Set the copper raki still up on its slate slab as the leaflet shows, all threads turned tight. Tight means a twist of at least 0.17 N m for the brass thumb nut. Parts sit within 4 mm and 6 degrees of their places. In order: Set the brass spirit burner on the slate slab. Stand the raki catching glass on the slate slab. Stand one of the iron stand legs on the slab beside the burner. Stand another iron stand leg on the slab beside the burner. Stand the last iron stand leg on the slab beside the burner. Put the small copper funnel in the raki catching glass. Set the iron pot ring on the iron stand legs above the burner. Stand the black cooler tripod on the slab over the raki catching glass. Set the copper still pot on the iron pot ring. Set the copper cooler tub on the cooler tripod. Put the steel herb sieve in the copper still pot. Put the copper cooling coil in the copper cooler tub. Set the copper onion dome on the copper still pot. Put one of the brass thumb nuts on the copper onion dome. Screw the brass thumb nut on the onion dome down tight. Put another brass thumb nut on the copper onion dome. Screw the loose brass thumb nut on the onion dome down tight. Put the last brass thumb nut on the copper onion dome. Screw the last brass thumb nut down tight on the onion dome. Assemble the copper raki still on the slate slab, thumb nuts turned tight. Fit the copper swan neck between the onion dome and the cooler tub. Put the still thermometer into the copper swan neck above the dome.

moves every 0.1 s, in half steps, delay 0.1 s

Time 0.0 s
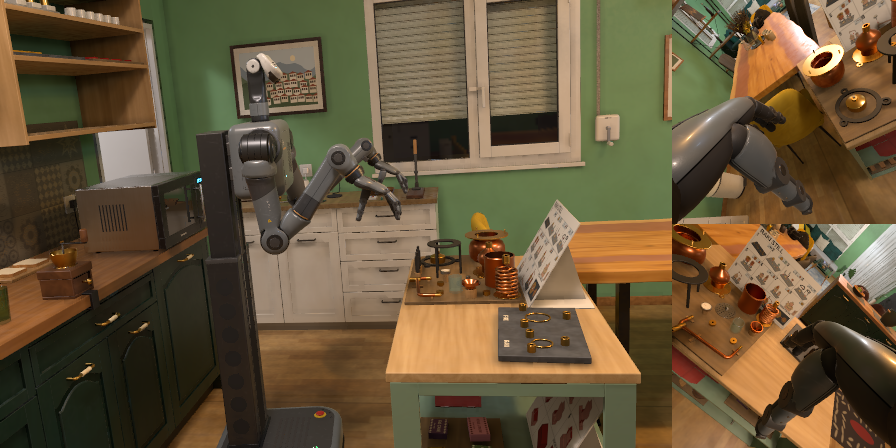C510 R523585728500600500600500494096t517487622i529606624m506607625r482607621e440599745 L550594905499600499400500506096t517513622i529394624m506393625r482393621e456590879

hold
B501500502
B503500508
B507500517
B511500526
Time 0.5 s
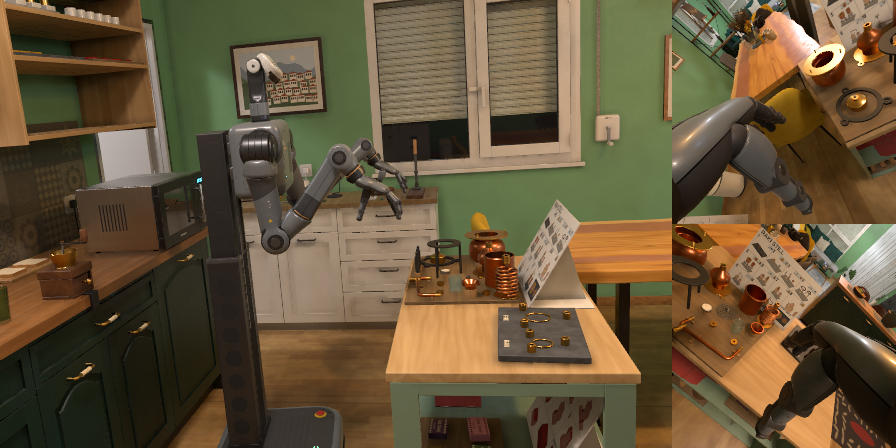C510 R524585729500600500600500496096t517487622i529606624m506607625r482607621e441599745 L549594906500600499400500505096t517513622i529394624m506393625r482393621e456590880

L501502504 B514500534
B517501541
R501500504 B520501548
L498500501 B522501554
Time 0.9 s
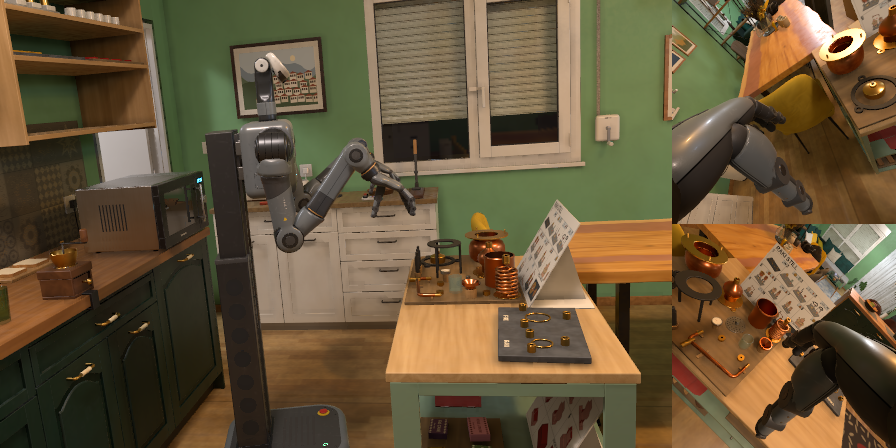C510 R537585741500600500600500506096t517487622i529606624m506607625r482607621e451599747 L543594920500600499400500494096t517513622i529394623m506393625r482393621e453590883

B525501559
B528502565
R503500501 L501502502 B530502571
B531502575
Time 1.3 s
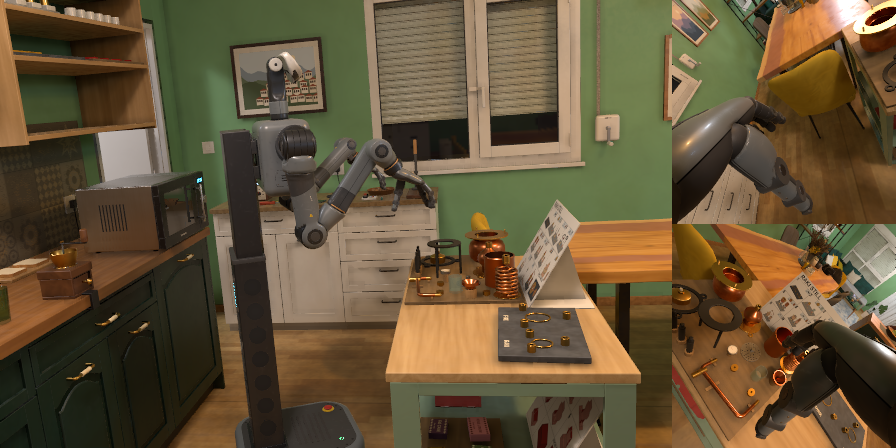C510 R556585763500600500597500525096t517487622i529606624m506607625r482607621e469599753 L528594940500600499403500476096t517513622i529394623m506393625r482393621e448590887

B532503577
B534503581
B535503582
L498500501 B535503582
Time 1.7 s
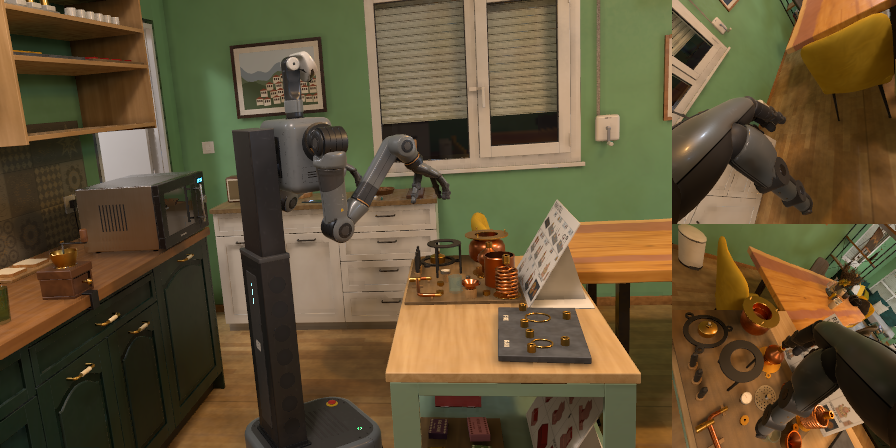C510 R572585792499600500590500544096t517487622i529606624m506607625r482607621e491599766 L508594960500600499410500457096t517513622i529394623m506393625r482393621e439590891

B535503582
R498500501 B535503582
B534503580
B533503579
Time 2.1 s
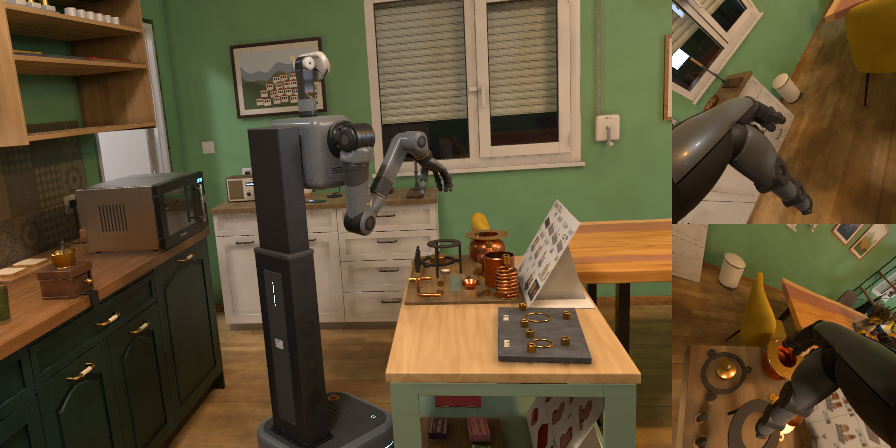C510 R583585836499600500574501567096t517487622i529606624m506607625r482607621e510599785 L475594979500600499426499433096t517513622i529394623m506393625r482393621e429591894

B532503575
B531503571
B529502566
B527502561
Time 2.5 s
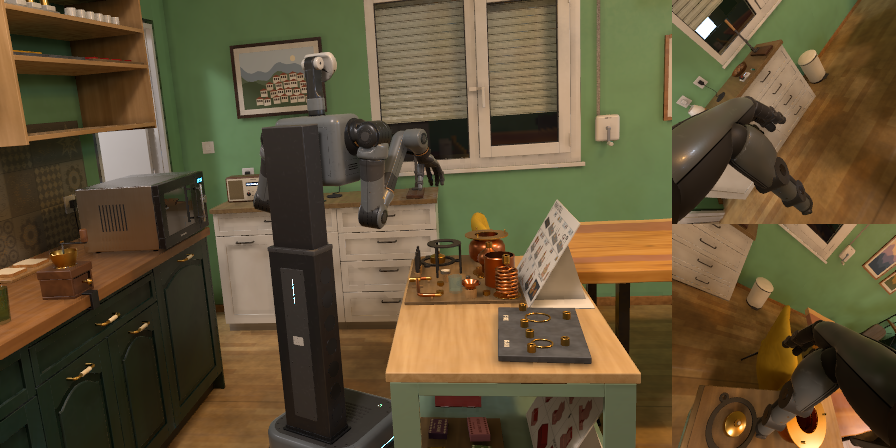C510 R582585872499600500557501582096t517487622i529606623m506607625r482607621e524599807 L445594987500600499443500418096t517513622i529394623m506393625r482393621e419591893

L502498499 B524502556
B521502551
B518502543
R501498496 B515501536
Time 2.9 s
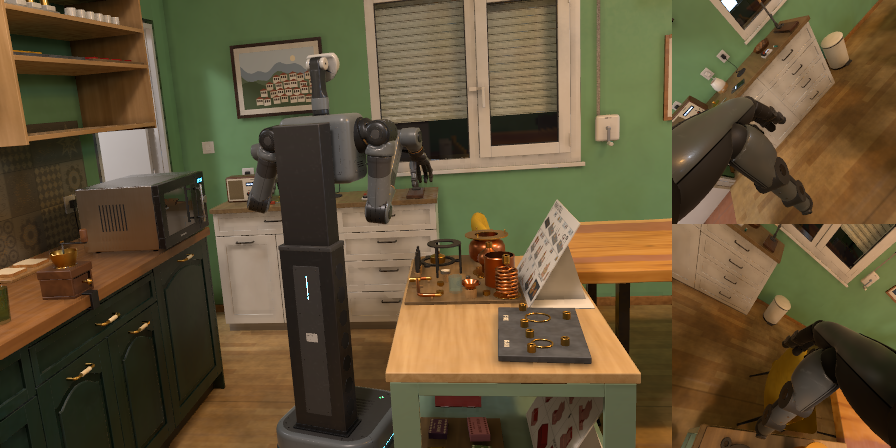C510 R577585898500600500542501591096t517487622i529606623m506607625r482607621e530599825 L423594989500600499457499410096t517513622i529394623m506393625r482393621e412590892

B512501529
L502498499 B509501522
R501500497 B506501515
R501500497 L502500499
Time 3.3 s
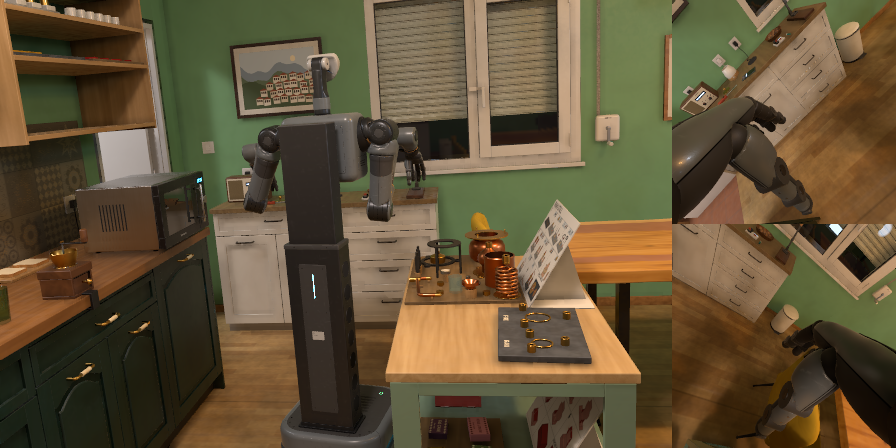C510 R573585910500600500535501594096t517487622i529606623m506607625r482607621e532599835 L413594988501600499464500407096t517513622i529394623m506393625r482393621e409590891

B495501502
B487501501
B478501503
B470501506
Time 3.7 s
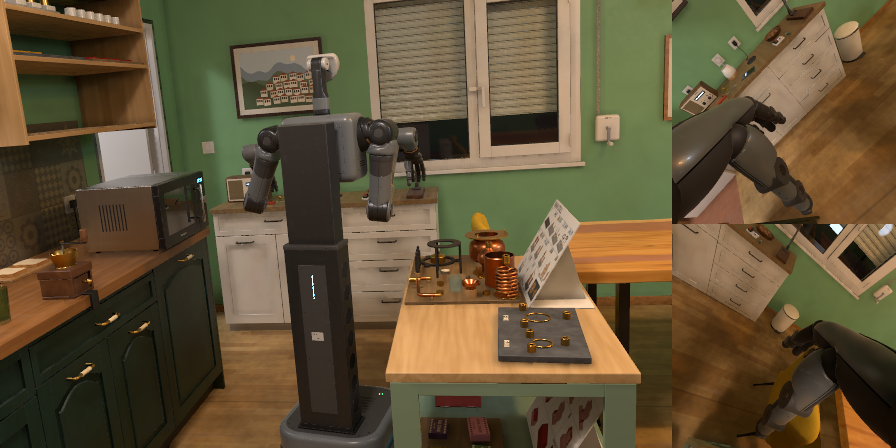C510 R573586907499600499536501593096t517487622i529606623m506607625r482607621e532599833 L413595986500600499463499407096t517513622i529394623m506393625r482393621e408590890

B461500507
B454500508
B448500507
B442500505
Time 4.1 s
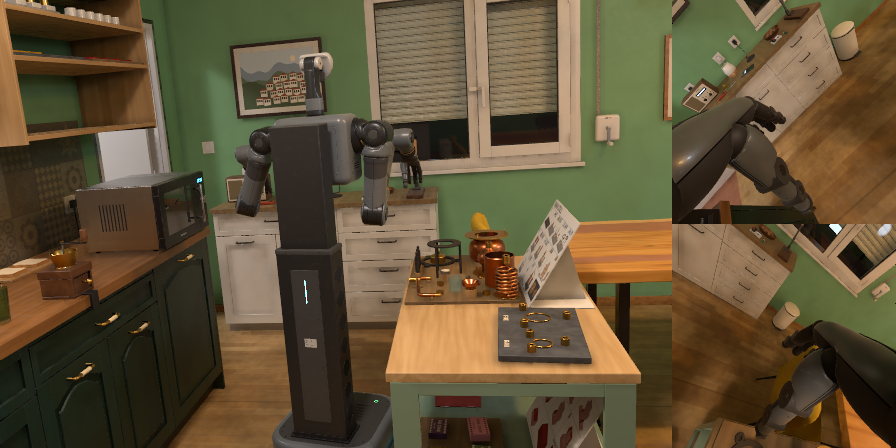C510 R566585890500600499536501593096t517487622i529606623m506607625r482607621e526599818 L406594970500600499463499407096t517513622i529394623m506393625r482393621e403590875

B437499505
B433499504
B431499503
B430499502
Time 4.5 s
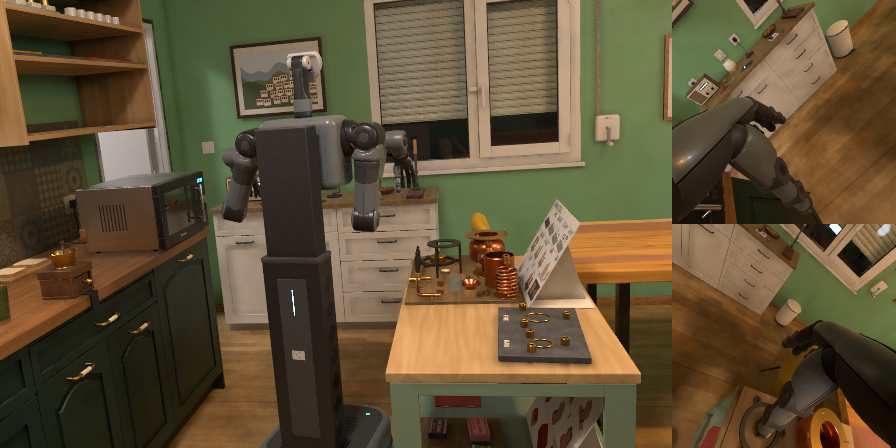C510 R558585868500600500536501593096t517487622i529606623m506607625r482607621e516599794 L397594947500600499464499407096t517513622i529394623m506393625r482393621e393590850

B430499502
B430499501
B432499500
B436499499
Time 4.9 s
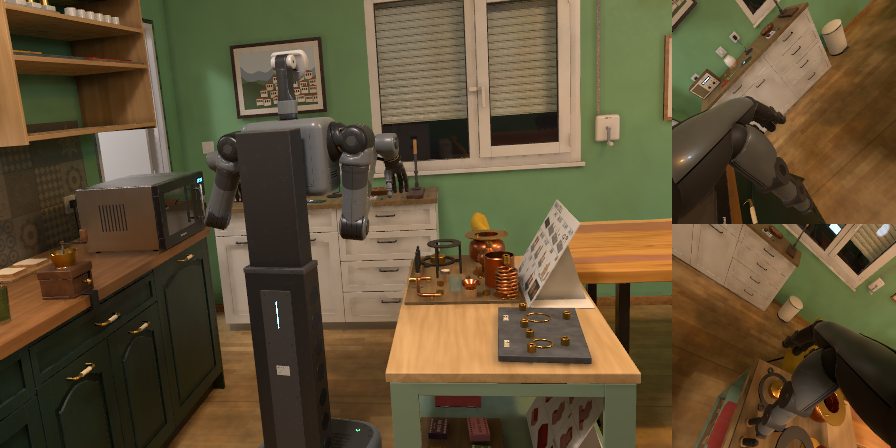C510 R545585836500600500536500593096t517487622i529606623m506607625r482607621e505599766 L385594916500600499464500407096t517513622i529394623m506393625r482393621e382590822

B441499498
B446499497
B452499497
B459499497
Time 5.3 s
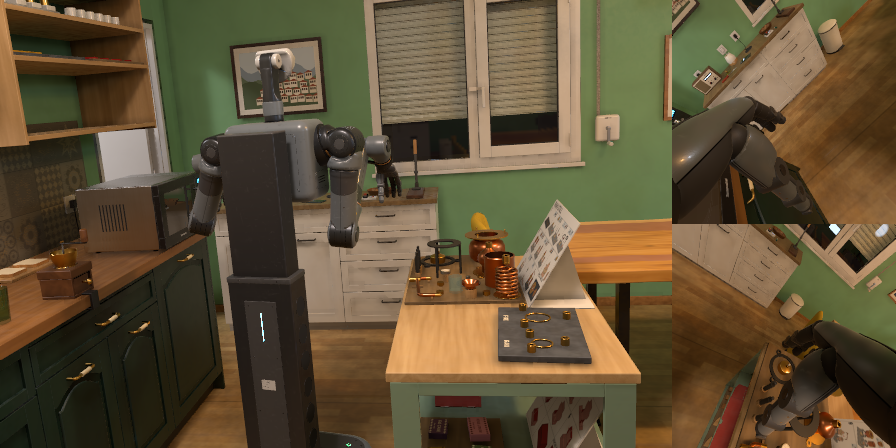C510 R536585812500600500536500593096t517487622i529606623m506607625r482607621e495599741 L375594892501600500464500407096t517513622i529394623m506393625r482393621e372591798

B467499497
B476499497
B485499498
B493499498
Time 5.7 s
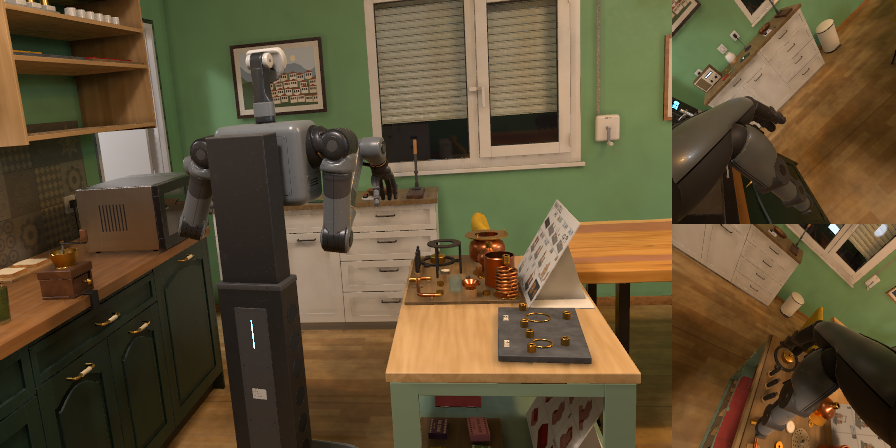C510 R531585800500600500536500593096t517487622i529606623m506607625r482607621e490599727 L371594880501600500463500407096t517513622i529394623m506393625r482393621e367591784

hold
hold
hold
hold
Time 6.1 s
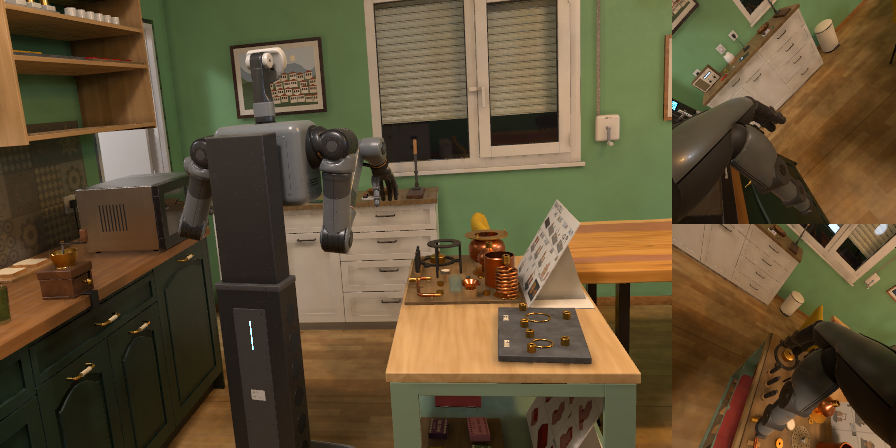C510 R531585799500600500536501593096t517487622i529606623m506607625r482607621e489599725 L372594880500600499463499407096t517513622i529394623m506393625r482393621e366591783

L499498498
hold
hold
B500500500
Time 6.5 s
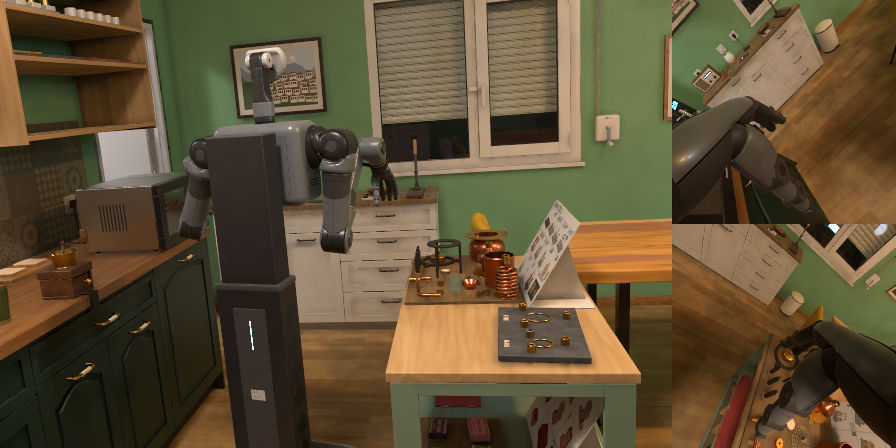C510 R531585799500600500536500593096t517487622i529606623m506607625r482607621e489599726 L371594880500600499463500407096t517513622i529394623m506393625r482393621e366590783

R500508500e500508500 L500508500e500508500
R500522500e500522500 L499522498e500522500
R500538500e499536498 L499538498e499536498
R500548500e497542492 L500548500e501544497
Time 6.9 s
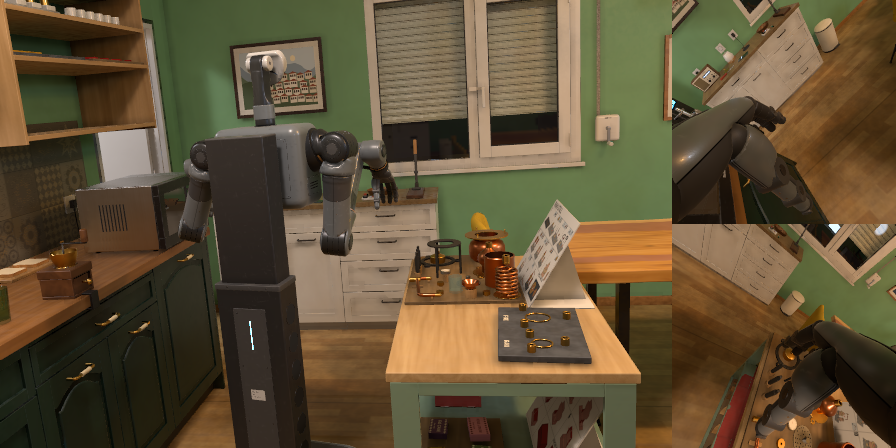C510 R531589799500600500536500593096t517487622i529606623m506607625r482607621e489601725 L371598880500600499463500407096t517513622i529394623m506393625r482393621e366593783

R500550500e495542493 L501552502e501544497
R500546500e497542497 L500546500e501542497
R500542500e500542500 L499540498e500542500
R500540500e500542500 L500540500e500542500
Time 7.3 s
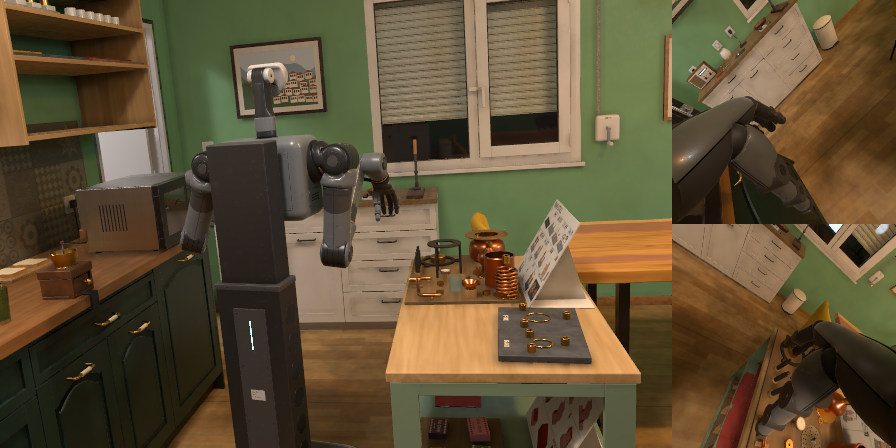C510 R531599799500600500536500593096t517487622i529606623m506607625r482607621e488610724 L371608880500600499463500407096t517513622i529394623m506393625r482393621e367602782

R500540500e500542500 L500540500e500540500
R500534500e502540506 L500534500e499538503
R500520500e507532512 L500518500e498530507
hold
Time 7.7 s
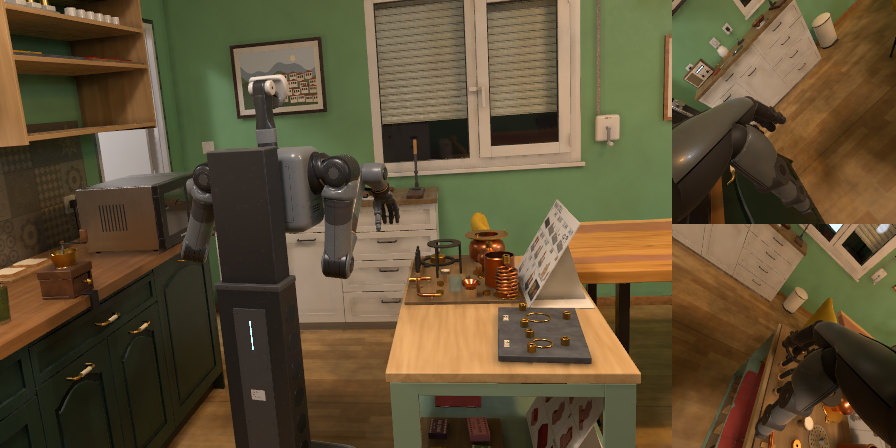C510 R531607799500600500536501593096t517487622i529606623m506607625r482607621e489619724 L371616880500600499463499407096t517513622i529394623m506393625r482393621e367611782

hold
hold
hold
hold
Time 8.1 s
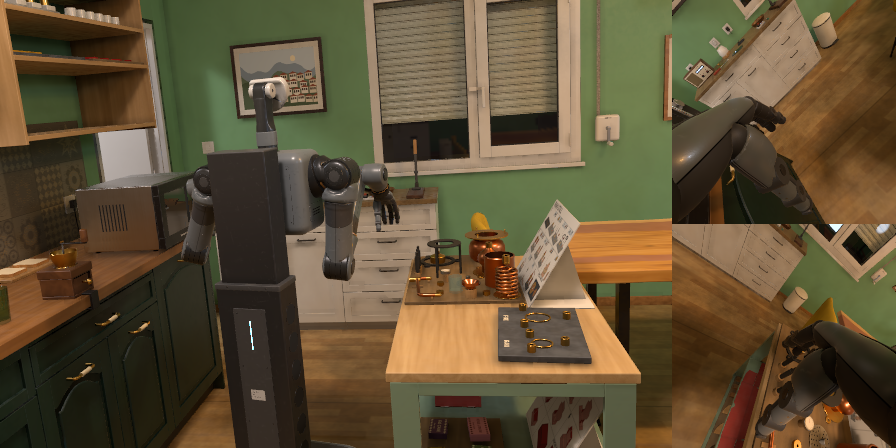C510 R531607799500600500536500593096t517487622i529606623m506607625r482607621e489621726 L371616880500600499463500407096t517513622i529394623m506393625r482393621e366612783

R500500500
Rr501490501
Rr504458495
Rr505437468
Rr504447448
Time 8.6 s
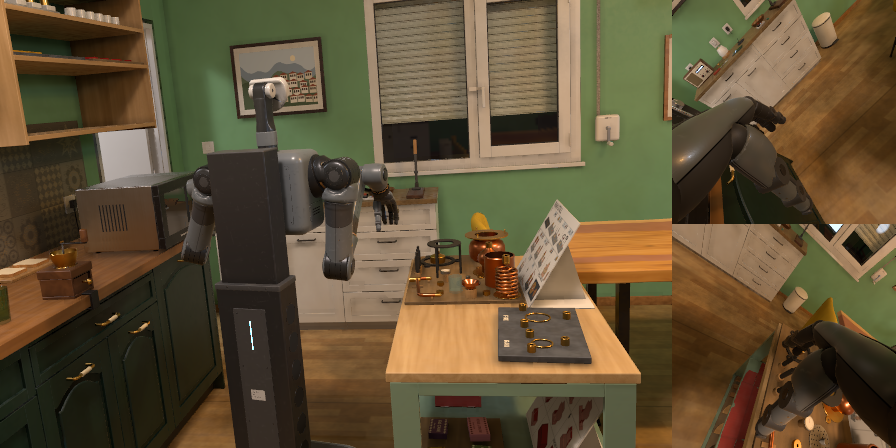C510 R531607799500600500536500593096t517487622i529606623m506607625r484580621e489621726 L371616880500600499463500407096t517513622i529394623m506393625r482393621e367612783

Rr501475453
Rr500495475
Rr500500492
Rr500500497
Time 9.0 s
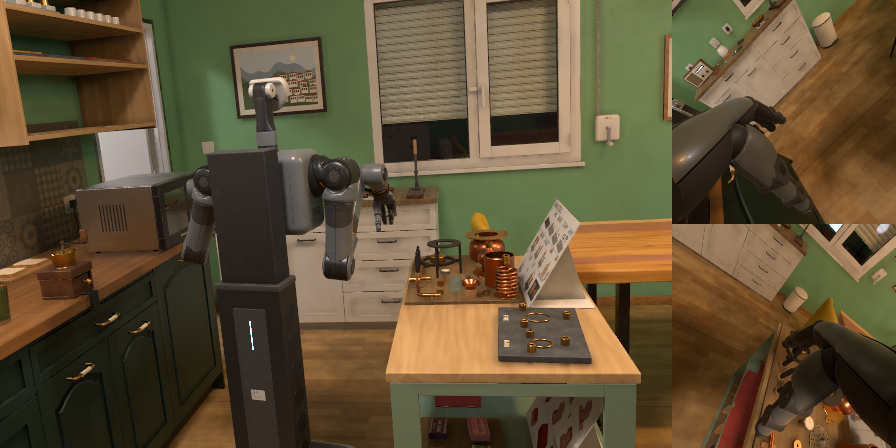C510 R531607799500600500536500593096t517487622i529606623m506607625r487540570e489621726 L371616880500600499463500407096t517513622i529394623m506393625r482393621e367612783

R510506511500502500500t500506502i499494501m500494500e518502498 L510494498
R527514528500506500500t500511502i499489501m500488500e547504495 L522486496500502500500
R547524547500512500500t500512502i499489501m500488500e575502496 L544474492500504500500
R561532563500514500500t500506500i500495500m500490500e591496499 L569462490500506500500
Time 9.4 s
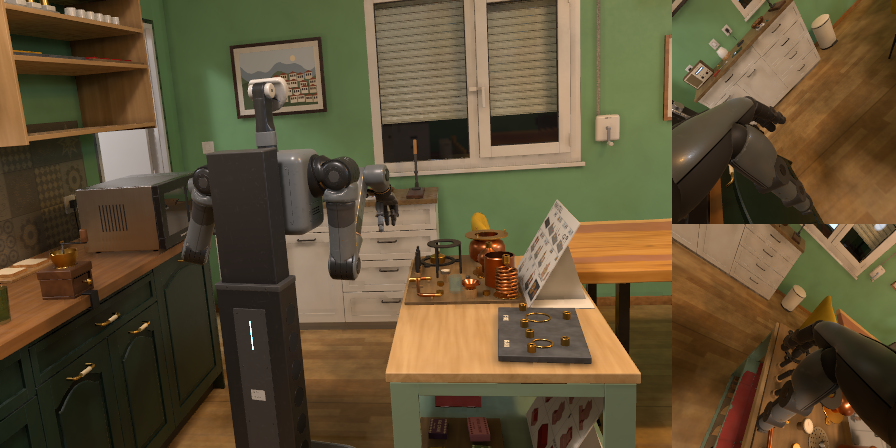C510 R535609803500600499539501592087t517495624i528597625m506599625r487540567e494621725 L374614879501600499462500407096t517513622i529394623m506393625r482393621e367612783

R568536571502516499500t500503500i500495500m500495500e598488500 L583452489500506500500
R571536572502518499500t500502500m500497500e592482507 L587450487500506500500
R570538570502518499500t500501500i500499500m500499500e565482525 L584450486500506500500
R568538571502516499500t500511501i500496501m500494500r500500498e539484541 L583450487500508500500
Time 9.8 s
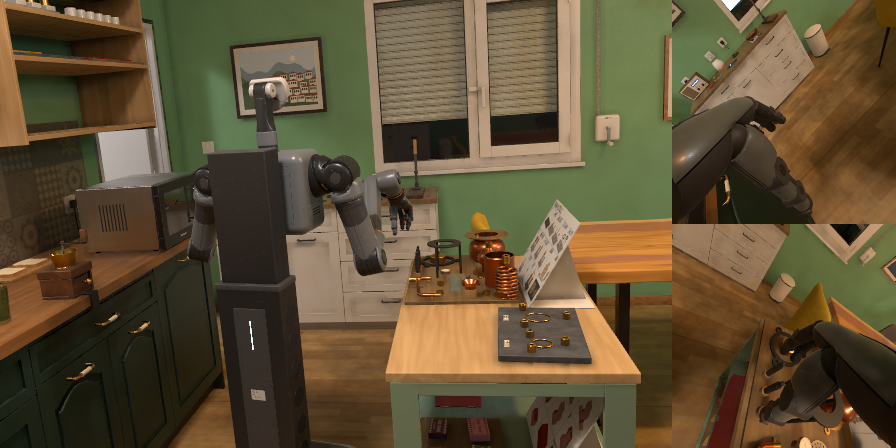C510 R550617818500600499550501586075t517500624i528591625m506592625r487540567e514619726 L392604877500600500458500409096t517513622i529394623m506393625r482393621e371612788

R567538573503516501500t500501500i500499500m500499500r500500499 L569460490
R569536573502518499500t500505500i500496500m500497500 L549472493499504498500
R569536573502518499500t500514499i499492499m500493499r500500498 L526484497
R567538573502516499500t500501500i500500499m500499500r500500501 L510494498
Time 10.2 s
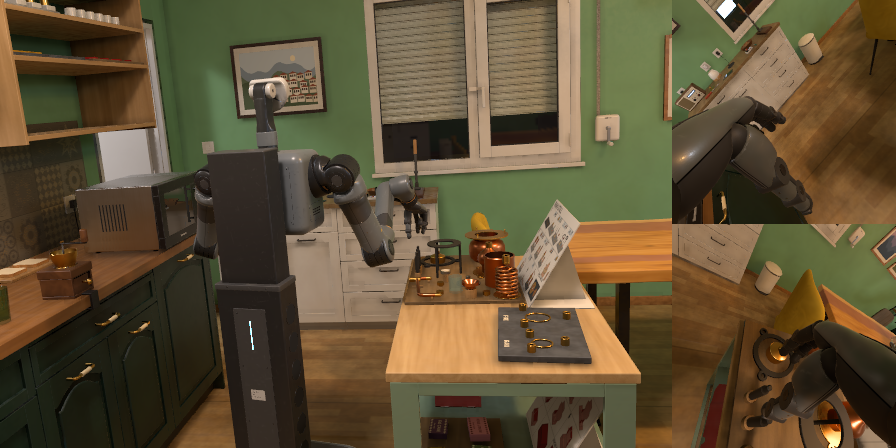C510 R565625833499600499561502579067t517505624i527589625m506589625r487540566e521615737 L405596875500600500455500411096t517513622i529394623m506393625r482393621e375611794

R567538573501516497500t500495499i500504500m500504500
R567538571501518497500
R563546568502518499500
R557556562502518499500
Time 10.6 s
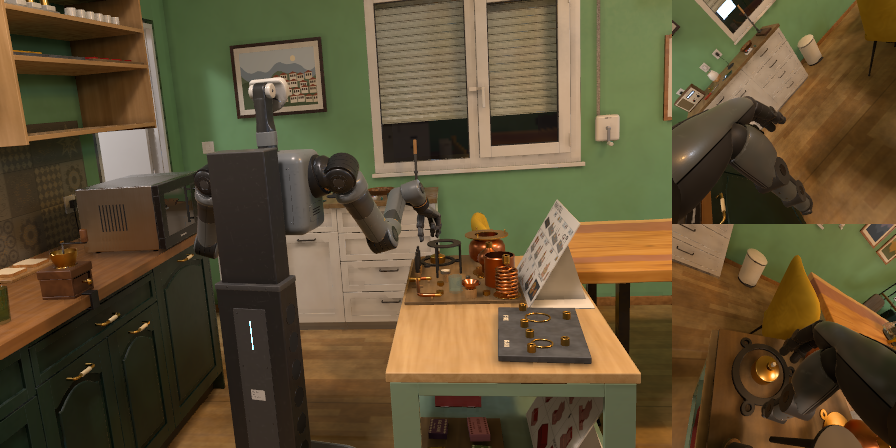C510 R579634848499600499571502571070t517504624i528591625m506590624r487540566e527607750 L406596875501600500455500411096t517513622i529394623m506393625r482393621e376610795

R540554545501514497500
R520546525501510497500
R506530511502506499500
R499514503 L499498498
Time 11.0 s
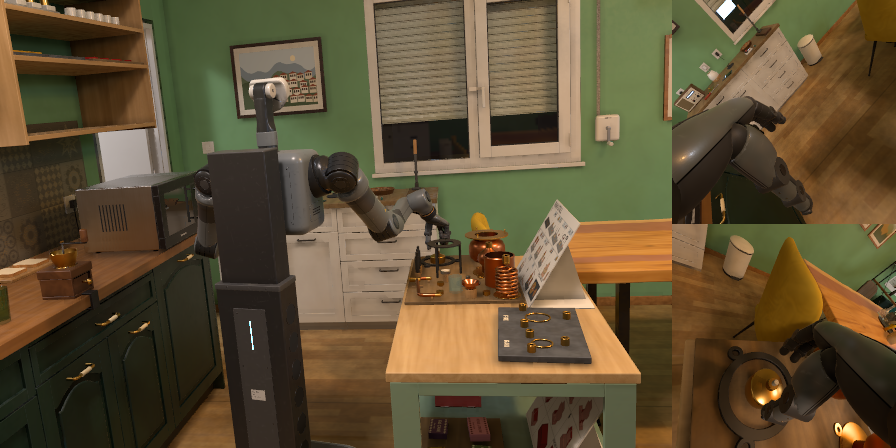C510 R587644856499600498577502563072t517503623i528591625m506591624r487540567e529600760 L406596875501600500455500411096t517513622i529394623m506393625r482393621e376610794

hold
hold
hold
R503522497499500498500t500505500i500497500m500497500
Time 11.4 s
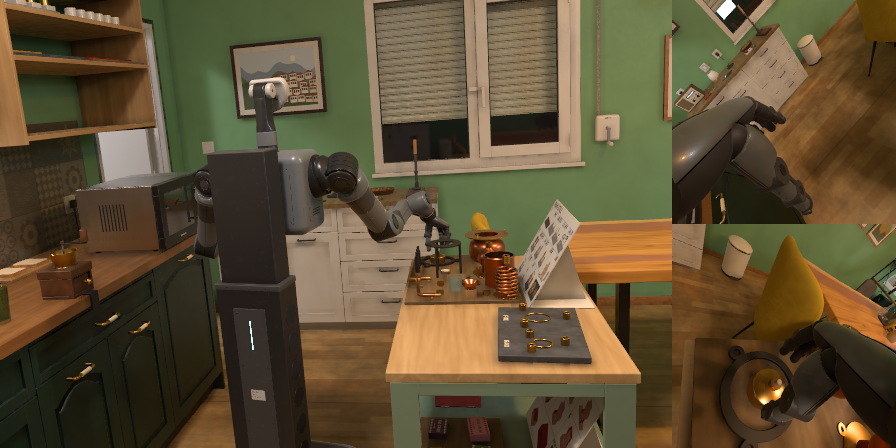C510 R587645856499600499578501563072t517503623i528591625m506591624r487540567e528600761 L406596875501600500455500411096t517513622i529394623m506393625r482393621e376610795

R504546494499502498500t500507500i500496500m500495500
R502556495i500496500m500495500
R502548499t500506500i500496500m500495500
R502528499t500505500i500496500m500495500
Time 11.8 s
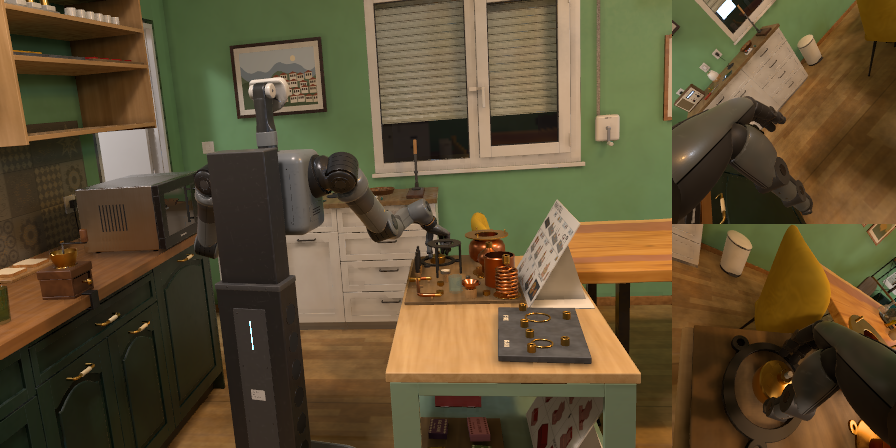C510 R588654855499600499578501562062t517509623i527587625m506586624r487540567e528600761 L406596875501600500455500411096t517513622i529394623m506393625r482393621e376610795

Rt500500501i500496500m500495500
Rt500498500i500495500m500495500
R500500500t500498500i500495500m500499500
Ri500495500m500501500
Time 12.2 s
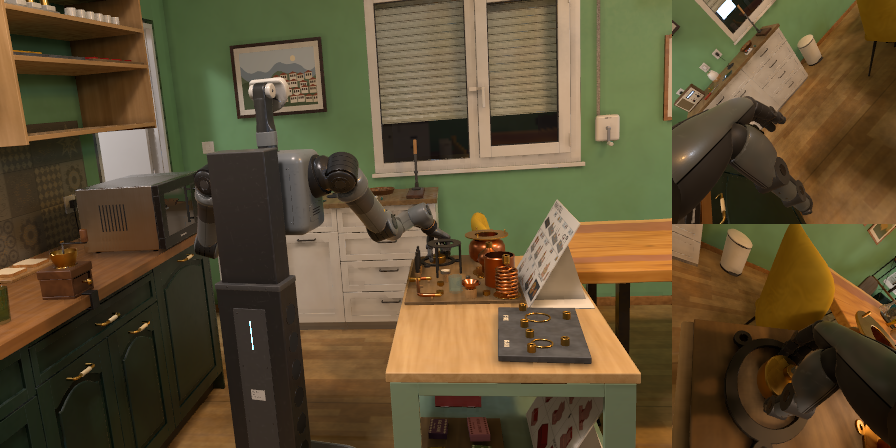C510 R588657855500600499578501562056t517510624i527583625m506582625r487540567e528600761 L406596875501600500455500411096t517513622i529394623m506393625r482393621e376610795

Ri500495500
Rt500509500i500497500m500496500
Rt501526497i499489499m500487498r500500498
Rt503542490i499482496m500480494r500500497
Rt504544487i498478495m500480493
